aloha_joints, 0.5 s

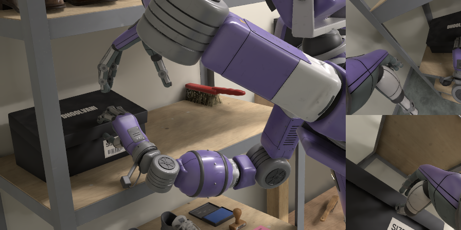R joints 34 18 -26 101 87 70 -96, 556 -288 108, 68 -71 -16, 12 -11 99, 27, tips 15 26 124, 21 67 125, 4 68 125, -13 68 122. L joints 145 21 -85 111 -92 95 -90, 420 -26 292, 0 0 -100, -100 0 0, 96, tips 15 12 123, 21 -106 124, 4 -106 125, -13 -107 122. Torso joints 465. Camera 266 934 537, 9 -95 -31, -100 -7 -7
[2.528, 0.365, -1.482, 1.939, -1.609, 1.654, -1.570, 1.00, 0.015, 0.012, 0.123, 0.021, -0.106, 0.124, 0.004, -0.106, 0.125, -0.013, -0.107, 0.122, 0.593, 0.308, -0.445, 1.763, 1.517, 1.214, -1.677, 0.28, 0.015, 0.026, 0.124, 0.021, 0.067, 0.125, 0.004, 0.068, 0.125, -0.013, 0.068, 0.122, 0.465]

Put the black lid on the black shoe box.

[2.528, 0.365, -1.482, 1.939, -1.610, 1.654, -1.570, 1.00, 0.015, 0.012, 0.123, 0.021, -0.106, 0.124, 0.004, -0.106, 0.125, -0.013, -0.107, 0.122, 0.612, 0.208, -0.346, 1.940, 1.837, 1.181, -2.034, 0.69, 0.015, 0.004, 0.124, 0.021, 0.090, 0.125, 0.004, 0.090, 0.125, -0.013, 0.089, 0.122, 0.465]
